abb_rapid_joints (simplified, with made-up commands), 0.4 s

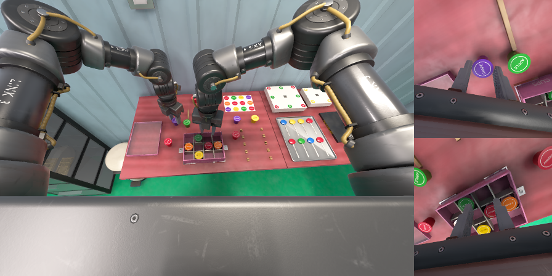R joints 100 -1 -110 101 -68 5 22, 449 -3 88, 0 0 -100, -19 -98 0, 37. L joints 100 14 -127 90 -56 9 -49, 552 160 39, 0 0 -100, -57 -82 0, 38. Torso joints 717. Base. Head 0 60. Camera 117 0 597, 51 0 -86, 0 -100 0
T_ROB_R: MoveAbsJ [99.6,-0.9,-110.0,100.9,-68.3,5.4,22.2], v10, fine, tool0;
T_ROB_R: g_MoveTo 37.0;
T_ROB_L: MoveAbsJ [99.7,14.2,-126.8,89.9,-55.7,9.5,-49.2], v10, fine, tool0;
T_ROB_L: g_MoveTo 38.2;
Set_torso [717.5];
Set_base [0.0,0.0,0.0];
Set_head [0.0,59.7];

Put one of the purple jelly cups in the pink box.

T_ROB_R: MoveAbsJ [99.6,-0.8,-110.1,100.9,-68.2,5.4,22.1], v10, fine, tool0;
T_ROB_L: MoveAbsJ [99.8,14.2,-126.7,89.8,-55.7,9.6,-49.3], v10, fine, tool0;
T_ROB_L: g_MoveTo 34.4;
